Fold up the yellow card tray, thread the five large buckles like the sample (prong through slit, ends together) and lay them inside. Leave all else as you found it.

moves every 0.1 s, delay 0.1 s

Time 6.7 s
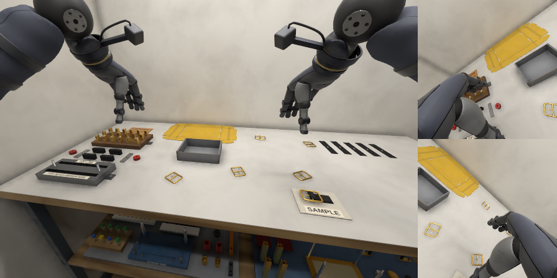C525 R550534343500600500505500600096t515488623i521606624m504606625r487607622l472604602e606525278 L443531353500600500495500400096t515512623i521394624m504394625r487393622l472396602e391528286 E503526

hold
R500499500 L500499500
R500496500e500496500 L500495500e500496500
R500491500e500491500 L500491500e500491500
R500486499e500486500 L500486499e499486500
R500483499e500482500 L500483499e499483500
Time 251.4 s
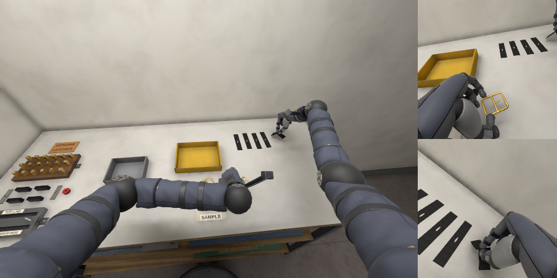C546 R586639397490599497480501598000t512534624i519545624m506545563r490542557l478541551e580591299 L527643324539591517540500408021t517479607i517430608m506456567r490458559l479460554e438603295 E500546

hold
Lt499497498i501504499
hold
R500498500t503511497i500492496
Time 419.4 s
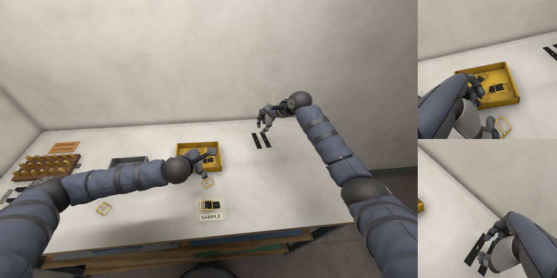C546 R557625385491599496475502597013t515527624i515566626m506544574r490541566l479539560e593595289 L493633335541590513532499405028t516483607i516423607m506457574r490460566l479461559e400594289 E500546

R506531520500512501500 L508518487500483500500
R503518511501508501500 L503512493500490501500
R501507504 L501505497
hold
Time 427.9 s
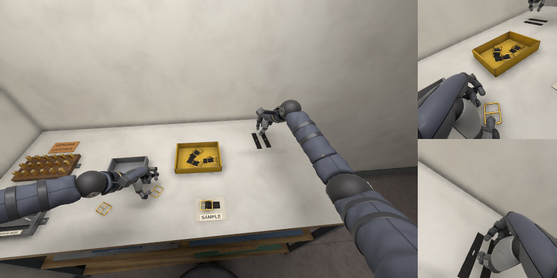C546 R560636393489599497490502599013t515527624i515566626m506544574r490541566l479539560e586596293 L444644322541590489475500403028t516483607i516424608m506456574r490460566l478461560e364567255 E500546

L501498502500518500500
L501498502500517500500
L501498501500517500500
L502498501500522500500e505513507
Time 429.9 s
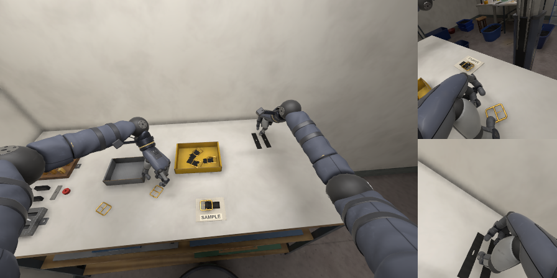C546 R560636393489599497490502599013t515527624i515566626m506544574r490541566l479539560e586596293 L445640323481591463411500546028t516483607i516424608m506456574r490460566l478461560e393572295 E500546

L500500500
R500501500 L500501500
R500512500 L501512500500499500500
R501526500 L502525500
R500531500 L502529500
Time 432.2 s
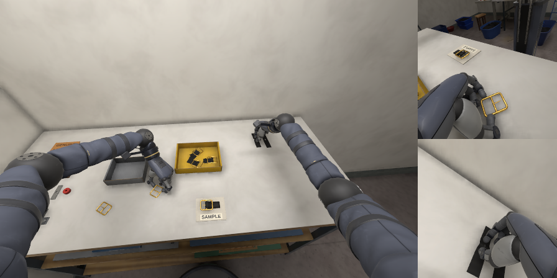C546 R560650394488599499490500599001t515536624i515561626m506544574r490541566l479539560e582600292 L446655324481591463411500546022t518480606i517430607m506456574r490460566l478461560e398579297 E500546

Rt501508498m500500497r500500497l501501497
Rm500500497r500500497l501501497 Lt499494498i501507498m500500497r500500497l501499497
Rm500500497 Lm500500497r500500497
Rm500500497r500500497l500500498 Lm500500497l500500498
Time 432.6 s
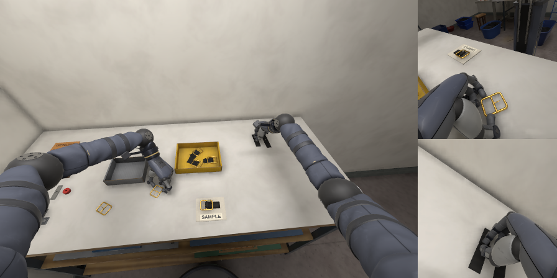C546 R560651394489599499490500599000t516541623i516556624m506544570r490541562l479540556e582600292 L446655324481591463411500545021t518479606i517430607m506456571r490460563l479461556e398579296 E500546

R501507498m500500497l500500498 Lm500500497r500500497l500500498
R501505498m500500497r500501497l500500498
R501503498m500500497l500501498 Lm500500497r500499497l500499498
R501501499m500500497r499501498 L501501500
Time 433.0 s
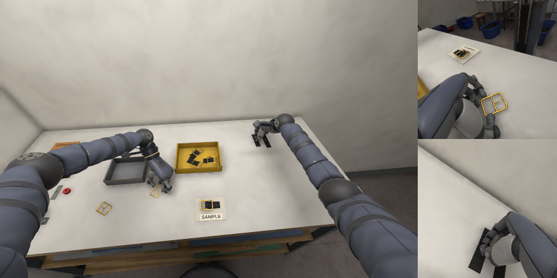C546 R560651393489599498490500599000t516541623i516556624m506544566r490541559l479540553e582600292 L446655324481591463411500545021t518479606i517430607m507456567r490460559l479460554e398579296 E500546

R501498499m500501498r499501498 L501499499m500500497l500499498
R500494499m500501498l500501499 L501496499t498495498m500499498r500499499
R500489500r500501499 L500492500i500506498l500499499
R500485500r500501499 L500487500t499498499i500505499r499499499
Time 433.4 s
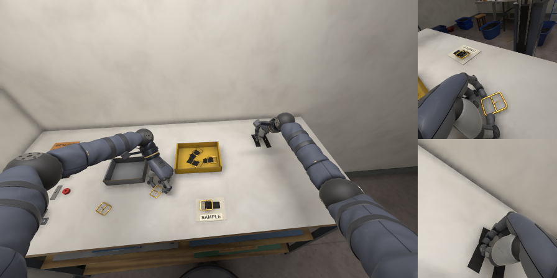C546 R560649392489599497490502599000t516541623i516556624m506545563r490542556l479541551e583599291 L446654323481591462411500546021t518478607i517430608m507456563r490459557l478459552e398579296 E500546

R500482500 L500483500t499499499i500504499m500500501r499499500l500500501
R500482499 L499480500m500501503r500500502l501501502
R500481500 L500479499
R500487500 L500485500m500500502l501501502
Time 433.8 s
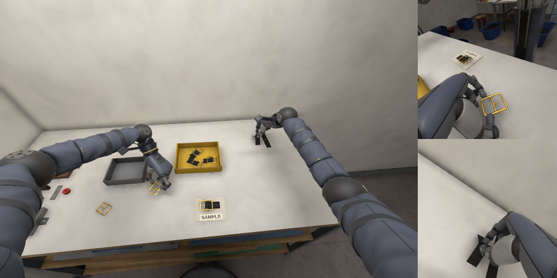C546 R560642393489599497490501599000t516541623i516556624m506545562r490543556l478542551e584598292 L446647323481591463411500546021t517479607i517430608m507456564r490458557l478459552e395576295 E500546

L500494500
Le500496501
hold
hold
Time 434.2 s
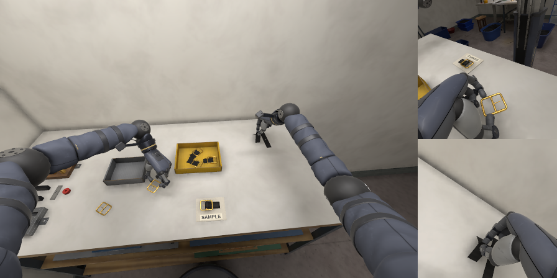C546 R560639393489599497490502599000t516541623i516556624m506545562r490543556l478542551e585597292 L446643323481591462411500545021t517479607i517430608m506456566r490458559l479460554e394573295 E500546

hold
hold
hold
Lm500500501r500500501
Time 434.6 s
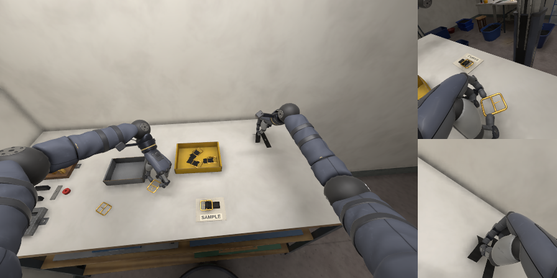C546 R560639393489599497490502599000t516541623i516556624m506545562r490543556l478542551e585597292 L446643323481591462411500546021t517479607i517430608m506456566r490458559l479460554e394573295 E500546

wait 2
R499487498501497500500 L502489502500493500500
R496472495503493500500 L505477505499486500500
R491456490505488499500 L511464512499479500500
R486447484506484500500e519490496 L518457518500473501500
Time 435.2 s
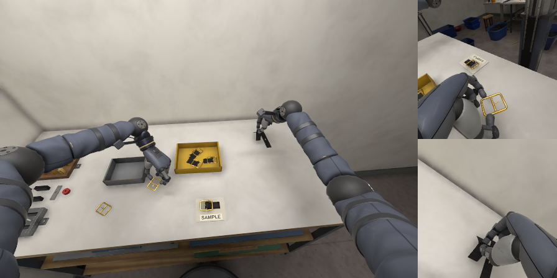C546 R559633392489599499485500599000t516541623i516556624m506545562r490543556l478542551e587596292 L447639324485590460407500536021t517479607i517430608m506456567r490458560l479460554e392571294 E500546

R483443481507482501500 L524453522499470501500
R480445479507481501500 L527453524499470500500t501498499i501505498e493479499
R477446478507481502500 L529454525499470500500i501504498e496478501
R476447477507481502500 L530456526499470500500i501505498e497479500
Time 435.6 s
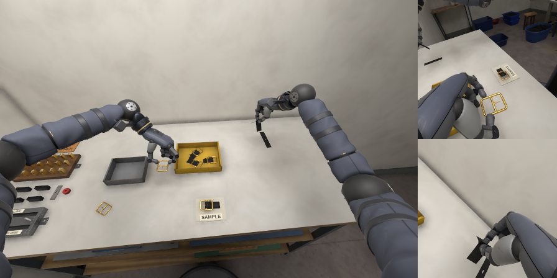C546 R552610385488599506461489591000t516541623i516556624m506545562r490543556l478542551e594592291 L457619334502590456400499495021t517479607i517430608m506456567r490458560l479460554e388563293 E500546

R475448476507481503500 L531457526499470499500t500497499m500500499r500500499l500500499e499479501
R473449475506481504500 L532457525499470499500i501506498m500500498r499500498l500499499
R472451475506480504500 L534458524499470500500t499496499i501507498m500500497l500499498
R471451476506480504500 L534460524500470500500t499495498r500499498
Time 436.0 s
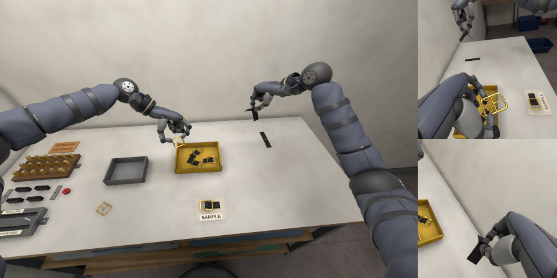C546 R541587375482597513438478575000t516541623i516556624m506545562r490543556l478542551e596588292 L471600345521589460412499452021t518479607i517430608m506456566r490458559l479460553e388554294 E500546

R469452476506479505500 L535462523500470499500i501507497m500499498r500499498l500499498e512467507
R467454477506479506500 L536463521499470499500t500495498e518460508
R463457478506478507500 L536466518499470499500e524455508
R461463481505477507500 L536471515500471499500m500500499
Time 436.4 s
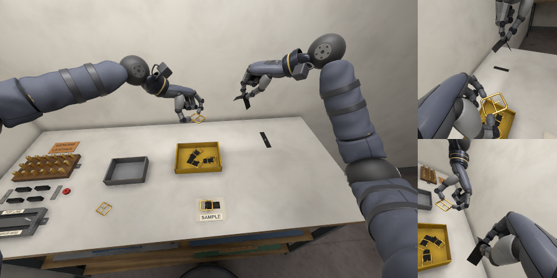C546 R527567364471594515420467550000t516541623i516556624m506545562r490543556l478542551e592582298 L487583356537589473442499419022t517479607i517430608m506455564r490457556l478458551e394540298 E500546

R465475488504480506500 L530480509500476499500
R471488495503485505500 L522490503500482499500
R483497499501492504500 L511496501500490500500t500496498i501506498
R494500500 Lt500498499i501504499m500500501
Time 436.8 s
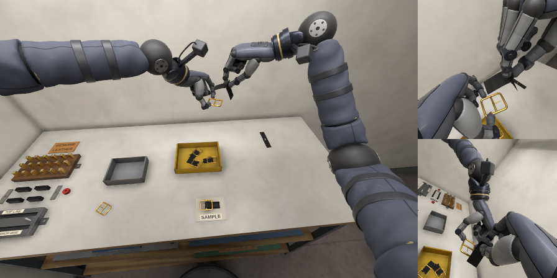C546 R511555358459590511412457523000t516542623i516556624m506545562r490543556l478542551e581578304 L501574360545588487473499404022t517479607i517430608m506455563r490457556l478458551e404524299 E500546

L500500500m500501502r500500501l501501501
Lm500501503r500501502l501501502
Lm500501503r500501503l501501502
hold
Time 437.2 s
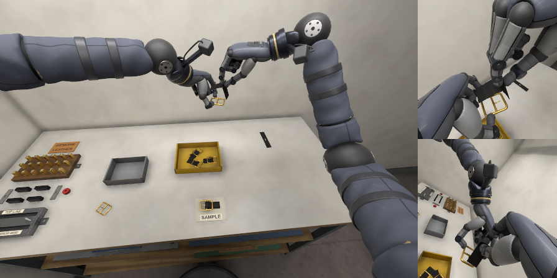C546 R510555358457590510413456521000t516542623i516556624m506545562r490543556l478542551e580578304 L501574361545589488476499403021t518479607i517430608m506456565r490458557l478459552e406523299 E500546

hold
L500501499
hold
hold
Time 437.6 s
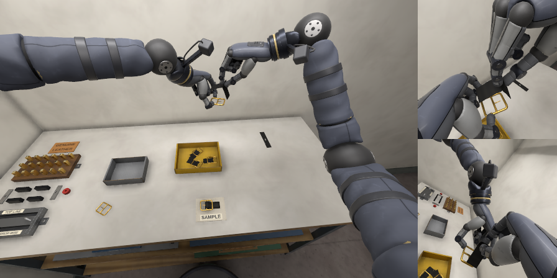C546 R510555358457590510413456521000t516542623i516556624m506545562r490543556l478542551e581578304 L502574360545588488476499403021t518479607i517430608m506456566r490458559l479459553e406523299 E500546

hold
R501500500501498503500
R502501499501496506500
R503502499501494507500
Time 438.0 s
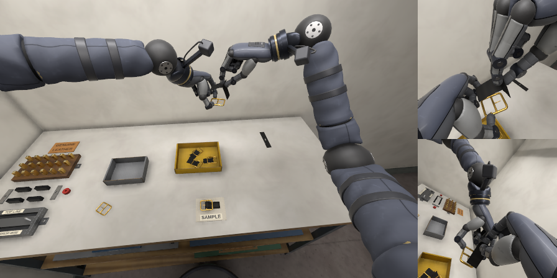C546 R510555358454588510414453519000t516542623i516556624m506545562r490543556l478542551e581579304 L502574360545588488476499403021t518479607i517430608m506456567r490458559l479459553e406523300 E500546

R503502499501494508500
R502502500501494509500
R502503500500494510500
R502503500499495510500
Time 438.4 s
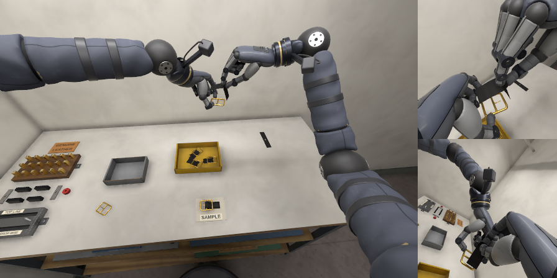C546 R511556358443582506419442511000t516542623i516556624m506545562r490543556l478542551e580583303 L502574360545589488476499403021t518479607i517430608m506456567r490458559l479459553e405523299 E500546

R502503501499495511500
R502506501499493512500
R501507501499492512500
R500505501499495508500
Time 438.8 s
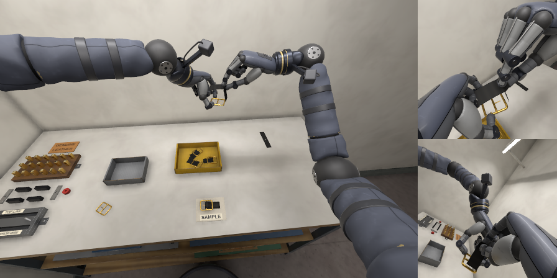C546 R511557358429571499429429505000t516542623i516556624m506545562r490543556l478542551e577588301 L502574360545589488476499403021t518479607i517430608m506456567r490458559l479459553e405523300 E500546

R499502501
hold
hold
hold
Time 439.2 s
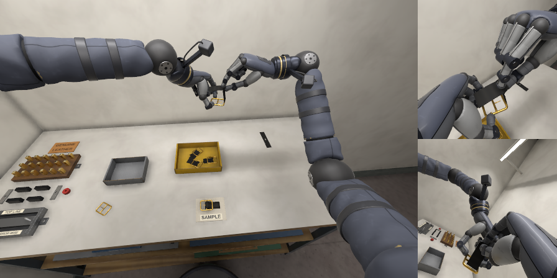C546 R511558358426567497433426503000t516542623i516556624m506545562r490543556l478542551e575590301 L502574360545588488476499403021t518479607i517430608m506456567r490458559l479459553e406523299 E500546

hold
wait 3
R500500499500500501500
R500501500500500505500
R500502500500500509500
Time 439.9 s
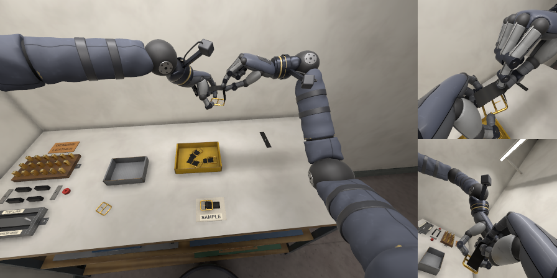C546 R511558358426567497433426503000t516542623i516556624m506545562r490543556l478542551e575590301 L502574360545588488476499403021t518479607i517430608m506456567r490458559l479459553e406523300 E500546

R500502500500500508500
R500502500500500504500
R499501500500500502500
hold
